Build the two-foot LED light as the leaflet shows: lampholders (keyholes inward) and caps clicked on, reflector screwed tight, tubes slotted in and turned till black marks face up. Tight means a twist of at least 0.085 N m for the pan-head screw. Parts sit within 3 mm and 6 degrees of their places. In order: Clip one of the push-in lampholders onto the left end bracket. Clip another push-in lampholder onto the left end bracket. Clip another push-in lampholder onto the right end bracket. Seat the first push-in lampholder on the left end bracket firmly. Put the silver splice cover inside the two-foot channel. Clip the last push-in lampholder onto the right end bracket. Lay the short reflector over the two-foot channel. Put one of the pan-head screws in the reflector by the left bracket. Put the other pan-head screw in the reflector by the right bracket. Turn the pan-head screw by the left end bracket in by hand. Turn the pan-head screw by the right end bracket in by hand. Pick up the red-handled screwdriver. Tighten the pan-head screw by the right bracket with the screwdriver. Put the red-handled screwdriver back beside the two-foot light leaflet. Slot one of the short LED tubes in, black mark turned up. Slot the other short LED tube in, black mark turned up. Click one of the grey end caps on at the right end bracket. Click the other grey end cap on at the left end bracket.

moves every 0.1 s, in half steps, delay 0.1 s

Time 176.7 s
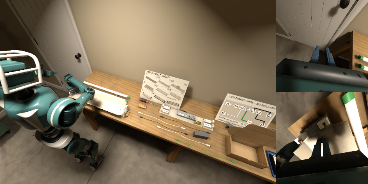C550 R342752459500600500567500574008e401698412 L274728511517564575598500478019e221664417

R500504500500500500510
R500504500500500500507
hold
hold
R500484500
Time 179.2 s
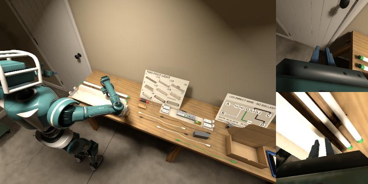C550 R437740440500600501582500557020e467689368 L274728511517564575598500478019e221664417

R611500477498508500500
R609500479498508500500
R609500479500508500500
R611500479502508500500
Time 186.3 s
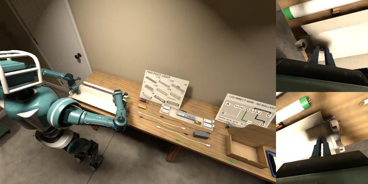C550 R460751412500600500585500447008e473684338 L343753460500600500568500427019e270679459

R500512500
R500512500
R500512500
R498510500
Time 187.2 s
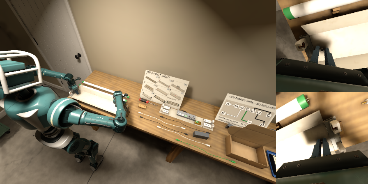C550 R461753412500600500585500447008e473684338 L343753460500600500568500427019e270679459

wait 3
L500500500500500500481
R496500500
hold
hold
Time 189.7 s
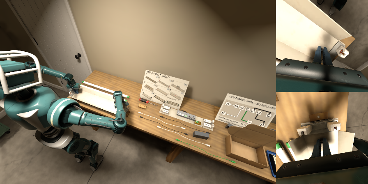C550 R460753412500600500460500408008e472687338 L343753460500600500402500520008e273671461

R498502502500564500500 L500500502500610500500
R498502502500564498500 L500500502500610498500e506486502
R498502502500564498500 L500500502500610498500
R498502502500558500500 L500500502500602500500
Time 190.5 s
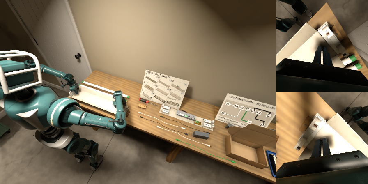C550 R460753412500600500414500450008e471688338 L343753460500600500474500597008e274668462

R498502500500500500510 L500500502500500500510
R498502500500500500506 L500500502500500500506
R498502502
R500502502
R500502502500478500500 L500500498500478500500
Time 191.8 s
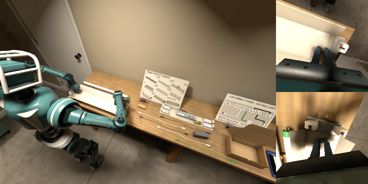C550 R460753412500600500525500403014e472686338 L343753460500600500401500510014e273671461

R498502500500394500500 L500500502500400500500
R498502500500392502500 L500500500500400500500
R498502498498394502500 L500500500500402502500
R500502498500394502500 L500500500502400502500
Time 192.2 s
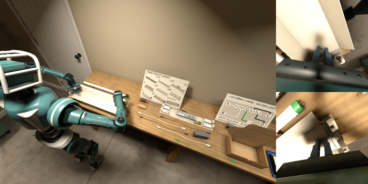C550 R460753412500600500586500449014e472685339 L343753460500600499419500441014e272674461

R500502498500394502500 L502500500502400502500
R500502498500392500500 L500500500500400500500e498506498
R500502500500392500500 L500500500500400500500
R500502502500392502500 L500500500500400500500
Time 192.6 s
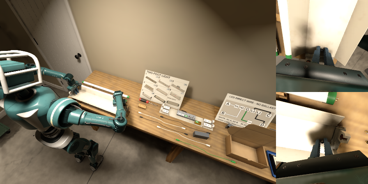C550 R460753412500600500597500524014e473684339 L343753460500600500480500402014e271676460

R500502500498392502500 L500500500500402502500
R500502500500392502500 L500500500500400502500
R498502502500394502500 L502500500502400502500
R498502502500394502500e504488504 L502500500502400502500
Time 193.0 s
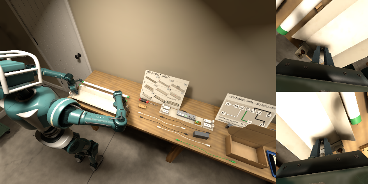C550 R461753412500600500551500586014e473683339 L343753460500600500551500414014e270679459

R498502502500394502500 L500500500500402500500e498506498
R498502500500392502500 L500500500500402500500
R498502500498392502500 L500500500500400502500
R498502498498414502500 L500502500500420502500
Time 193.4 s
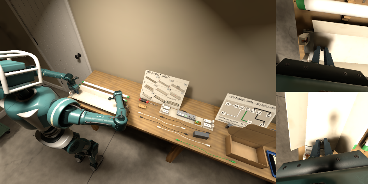C550 R460753412500600500476500597014e474681340 L343753460500600500595500470014e270681459

R498502500500458502500 L500500502500462500500
L498500500500490500500
R498502500500500500500
R500502500500500500486 L500500500500500500486
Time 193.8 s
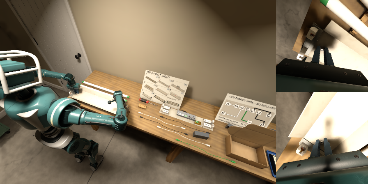C550 R460753412500600500449500586014e474681340 L342753460500600500600500496014e270682458

hold
hold
hold
R498502502500526500500 L500500500500522500500
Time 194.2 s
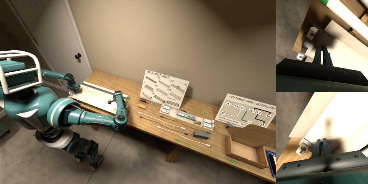C550 R460753412500600500449500586008e474681339 L343753460500600500600500496008e270682458

R498502502500566500500 L500500500500562500500
R500502502500596498500 L500500500500590500500
R500502502500608498500 L500502500500598498500e504486504
R500502502500610500500 L500502500500600498500
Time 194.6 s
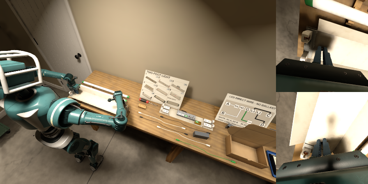C550 R460753412500600500496500600008e473682339 L343753460500600500587500451008e270680459

R500502502500610500500 L500502500500600498500
R500502500498610498500 L500502500500600500500
R500502500498608498500 L500502500498600500500
R498502500500608498500 L498502500498600500500e504486504
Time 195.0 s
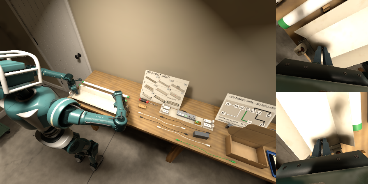C550 R460753412500600500568500573008e473683339 L343753460500600500532500405008e271678460

R498504500500608498500 L498502500500600498500
R498504500500608500500 L498502500500600498500
R498504500500608500500 L498502502500600500500
R498504500498610500500 L498502502500600500500e508484504
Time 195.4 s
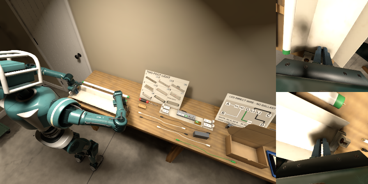C550 R461753412500600501600500503008e473684339 L343753460500600500460500408008e271675460

R498504498498608500500 L498502502500600500500
R496504500498608498500 L498502502500600500500
R496504500498608498500 L498502502500600500500
R496504500500608500500 L498502502500600500500
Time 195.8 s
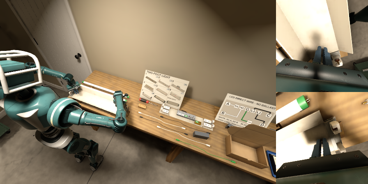C550 R461753412500600500572500431008e472686338 L343753460500600500409500459008e272673461

R496504500500606500500 L500502502498598500500
R496504500498606500500e500502502 L500502502498598500500
R496504500498606500500 L500502502500600498500e504486502
R496504502500608500500 L500502502500600498500
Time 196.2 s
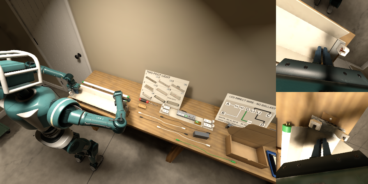C550 R461753412500600500502500400008e472686338 L343753460500600500405500530008e273671461

R496504502500608500500 L500502502500598498500
R496504502500610500500 L500502502500600500500
R496504502500606500500 L500502502500600500500
R496504502498584500500 L500502502500578500500
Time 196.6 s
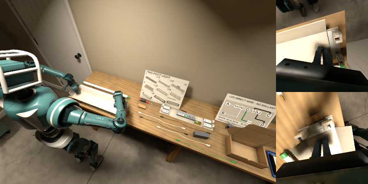C550 R461753412500600501431500428008e472687338 L343753460500600500450500586008e274669462

R496504502498542500500 L500502502500538500500
hold
hold
R500500500500500500500
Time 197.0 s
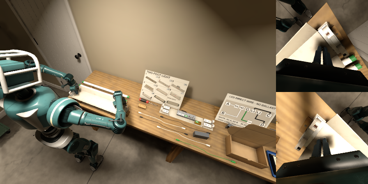C550 R461753412500600500413500450008e471688338 L343753460499600500474500597008e274668462

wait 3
R500500502500500500510 L500502502500500498510
R500500502500500500506 L500502502500500498506
hold
L500500500
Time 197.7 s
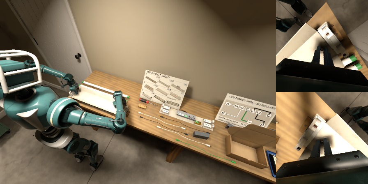C550 R461753412500600500413500450014e471688338 L343753460500600500474500597014e274669462

R500500500500496500500 L500498500500496500500
R498502500500464502500 L500500500500466500500
R498504502500422502500 L502500500500428502500
R498504502500400502500 L500500500500406502500
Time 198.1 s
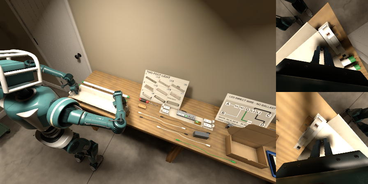C550 R461753412500600500424500436014e471687338 L343753460500600500458500591014e274669462

R496504500500394502500 L500500500500402502500
R496504500498392502500 L500500500500400500500
R496504500498390502500 L500500500500400500500
R498504500500392502500 L500502500500400502500e496508498
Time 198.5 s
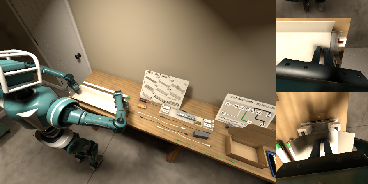C550 R461753412500600500490500400014e472686339 L343753460500600500409500540014e273672461

R498504498500392502500 L500500500500400502500
R498504498500392502500 L502500500502400500500
R498504498500392502500 L500500500502400500500
R498504498500394502500 L500500500500402502500
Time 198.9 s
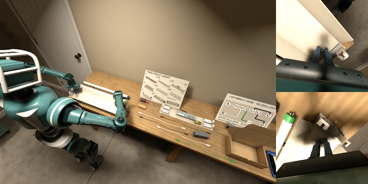C550 R461753412500600500564500423014e472685339 L343753460500600500405500468014e272674460

R498504498498394502500 L500500500500400502500e498504500
R498504498498392500500 L500500500500398500500
R498504498500394502500 L500500500500402500500
R498504496498392502500 L500500500500402502500
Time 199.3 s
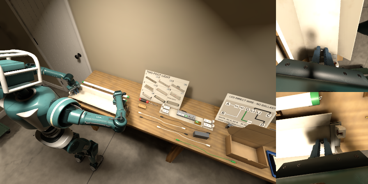C550 R460753412500600501600500491014e473684339 L343753460500600500451500413014e271676460

R500504498498392502500 L500500500500400502500
R498504500500392502500 L502500500502400502500
R498504502500392502500e504488504 L500502500500400502500
R498504502500392502500 L502500500500400500500
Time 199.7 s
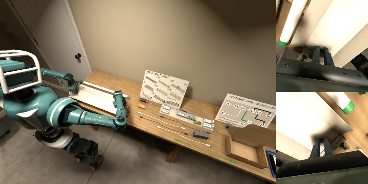C550 R461753412500600500577500564014e473682339 L343753460500600500521500402014e271679459

R496504502500392502500 L500500502502400500500
R496504500500392502500 L500500500502400502500e498506498
R496504500498390502500 L500500500500400502500
R496504500498392502500 L500500500500400500500
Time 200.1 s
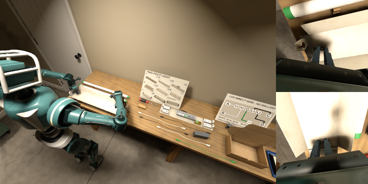C550 R461753412500600501509499600014e473681339 L343753460500600500582500442014e270682458

R496504500498396504500 L500502500500404500500
R496504498498428502500 L500500500500432500500
R498504498500468502500
L500500500500494500500
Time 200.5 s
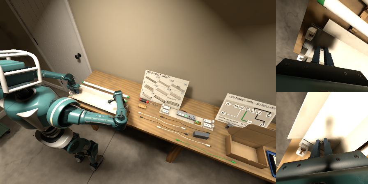C550 R461753412500600500450500587014e473681340 L343753460500600500600500495014e269684457

R498504498498500500486 L500500500500500500486
R498504498
hold
hold
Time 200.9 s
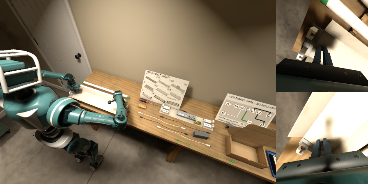C550 R461753412500600500449500586008e473681340 L343753460500600500600500496008e269684457

R496504500500504502500 L500500500500502500500
R496504500500536502500 L500500500500534500500
R496504500500578500500 L500500500500572500500
R496504500500604500500 L500500500500594500500
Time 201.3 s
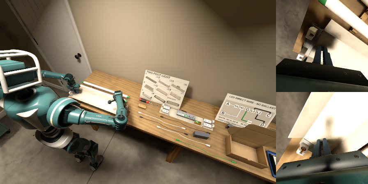C550 R461753412500600500465500594008e473681340 L343753460500600500598500479008e269683458

R496504500500608500500 L500500500500598500500e506484506
R496504500500610500500 L500500500500600498500
R496506500500608500500 L500500500498600498500
R496506502500610498500 L500500500498600500500
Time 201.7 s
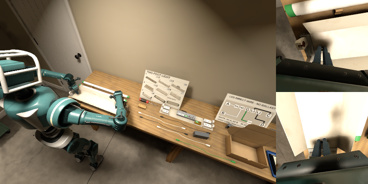C550 R461753412500600500540500591008e473682339 L343753460500600500559500419008e270680459

R496506502500610500500 L500500500500600500500e506482506
R498506502500608500500 L500502500500598498500
R498506502500610500500 L500502500500600498500
R498506502500610500500 L500502500498600500500
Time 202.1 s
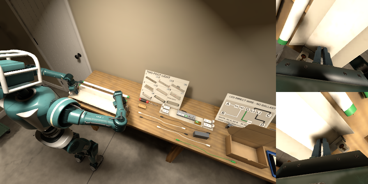C550 R461753412500600500593500536008e473684339 L343753460500600500490500400008e271677460

R498506502500610500500 L500502500498600500500
R498506502498610498500 L500502500500600500500
R498506502498610498500e500504504 L500502500500600498500e504484502
R498506502500610498500 L500502502498600498500
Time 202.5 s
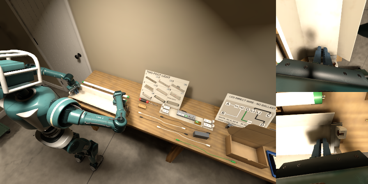C550 R461753412500600500592500460008e472684339 L343753460500600500426500433008e272675460

R498506502500610498500 L500502500498598500500
R498506502500610500500 L500502500500600500500
R498506500500610500500 L500502502500600500500
R498506500500610500500 L500502502500600500500
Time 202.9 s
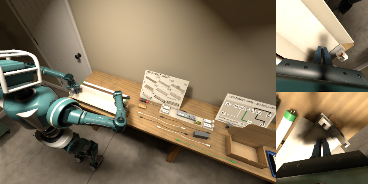C550 R461753412500600500536500407008e472685338 L343753460500600500400500500008e273673461

R498506500498610500500 L500502502500600498500e504486502
R498506502498610500500 L500502502500600498500
R498506500498610498500 L500502502498598500500
R498506500500612498500 L500502500498600500500
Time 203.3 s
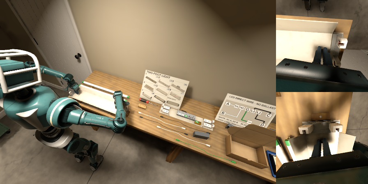C550 R461753412500600500460500408008e471687338 L343753460500600500426500567008e274670461

R498506500500608500500 L500502500500598500500
R498506500498576500500 L500502500500568498500
R498506500498532500500 L500502502500528500500
hold
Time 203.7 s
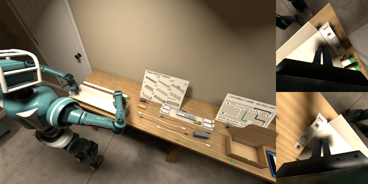C550 R461753412500600500414500448008e471688338 L343753460500600500473500596008e274669462

hold
R500500500500500500500
hold
hold
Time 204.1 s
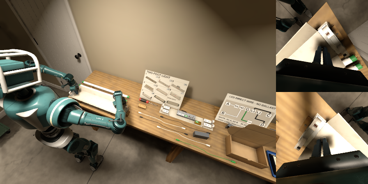C550 R461753412500600501414500448008e471688338 L343753460500600500474500597008e274669462

hold
R500500500500500500500
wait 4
R500500500500500500510 L500502500500498500510
R500500500500500500506 L500502500500498500506
L500500500
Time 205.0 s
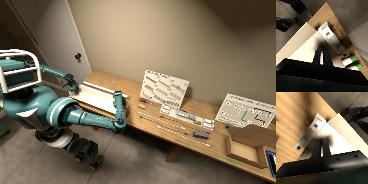C550 R460753412500600501414500448017e471688338 L343754460499600500474500597018e274669462

hold
R500502500498484500500 L500500502500482500500
R498504500498444502500 L500500500500444500500
R498506500500408502500 L500500500500414500500
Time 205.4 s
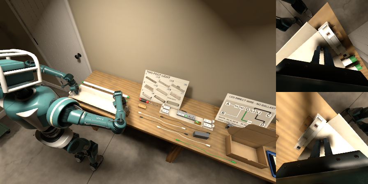C550 R461753412500600500419500441014e471688338 L343753460500600500464500593014e274670461

R498508500500394502500 L500500500502400500500
R496506500500392502500 L500500500502400502500
R496506500498390502500 L500500500500400502500
R494506500498392502500 L502500502500400500500
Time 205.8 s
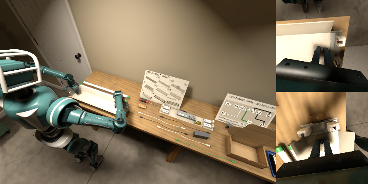C550 R461753412500600501482501402014e472686338 L343753460499600500412499547014e273673461

R494506498498392502500 L500502500500398500500e496508498
R494506498498392502500 L500500500500400500500
R496506496498390502500 L500500500500400502500
R496506496498390502500 L500500500500400502500
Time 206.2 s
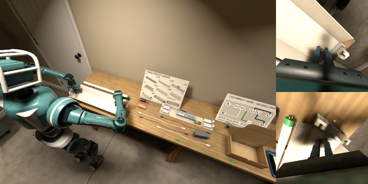C550 R461753413500600501557500418014e472685339 L343753460500600500403500476014e272675460

R498506496498392502500 L500500500502400502500
R498506496498392502500 L500500500502400500500
R498506494498392502500 L500500500500400500500
R496506494498394502500 L502498500500400500500e498506498
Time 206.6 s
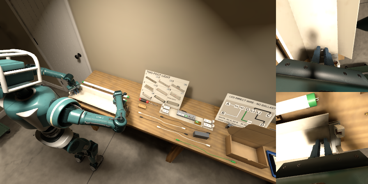C550 R461753413500600501599500483014e472684339 L343754460500600500444500417014e271678459

R498506496498392502500 L500500500500400502500
R498506496498392502500 L502500500500400502500
R498506498498394502500 L500500500500402502500
R498506500498390502500 L500500500502400502500
